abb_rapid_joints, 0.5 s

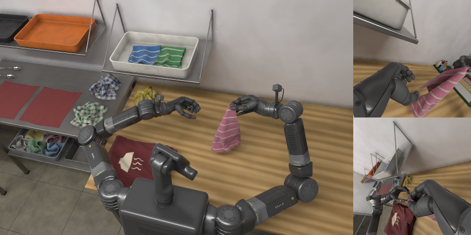R joints 89 50 -26 94 115 -81 74, 497 -169 355, -33 91 -24, 92 25 -30, 0, tips 15 44 122, 21 56 125, 4 56 124, -12 52 122, -28 54 109. L joints 97 45 -61 114 79 -46 90, 523 0 253, -10 -89 -45, -99 11 0, 35, tips 15 -22 124, 21 -72 125, 4 -72 125, -13 -72 122, -28 -74 110. Torso joints 137. Base. Camera -298 -257 1293, 58 25 -78, 27 -96 -10
T_ROB_R: MoveAbsJ [89.3,49.6,-26.5,94.3,115.1,-81.3,73.9], vmax, fine, tool0;
T_ROB_R: g_MoveTo 0.0;
T_ROB_R: Set_thumb [15.4,43.5,121.7];
T_ROB_R: Set_index [21.3,55.5,124.6];
T_ROB_R: Set_middle [4.2,55.5,124.1];
T_ROB_R: Set_ring [-12.5,51.8,121.7];
T_ROB_R: Set_little [-28.0,53.5,109.3];
T_ROB_L: MoveAbsJ [97.3,45.2,-61.3,114.3,79.4,-46.4,89.7], vmax, fine, tool0;
T_ROB_L: g_MoveTo 34.7;
T_ROB_L: Set_thumb [14.5,-22.2,124.1];
T_ROB_L: Set_index [20.9,-71.9,125.2];
T_ROB_L: Set_middle [3.8,-72.0,125.2];
T_ROB_L: Set_ring [-12.9,-72.1,122.0];
T_ROB_L: Set_little [-28.0,-73.8,109.5];
Set_torso [137.3];
Set_base [0.0,0.0,0.0];

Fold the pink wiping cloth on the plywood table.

T_ROB_R: MoveAbsJ [97.4,44.5,-27.3,79.4,120.9,-96.8,62.4], vmax, fine, tool0;
T_ROB_R: Set_thumb [17.5,57.0,115.8];
T_ROB_R: Set_index [20.3,45.5,120.7];
T_ROB_R: Set_middle [4.8,52.4,122.5];
T_ROB_R: Set_ring [-12.5,51.7,121.8];
T_ROB_R: Set_little [-27.9,53.5,109.3];
T_ROB_L: MoveAbsJ [95.2,43.1,-63.3,114.2,75.0,-45.7,90.1], vmax, fine, tool0;
T_ROB_L: g_MoveTo 34.9;
T_ROB_L: Set_thumb [14.7,-22.2,124.2];
T_ROB_L: Set_index [20.9,-71.5,125.2];
T_ROB_L: Set_middle [3.8,-71.2,125.1];
T_ROB_L: Set_ring [-12.9,-71.4,121.9];
T_ROB_L: Set_little [-27.9,-74.0,109.5];
